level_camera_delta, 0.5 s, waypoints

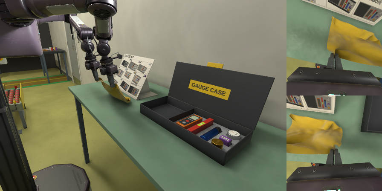R -177 264 858, 14 98 12, 72 -1 -69, 3. L -311 268 1012, 14 98 11, 72 -2 -69, 3. Base. Camera 1229, 0 36 93, 100 -1 0

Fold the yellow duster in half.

R533394543512512487503 L539395559513512488502 B500500500
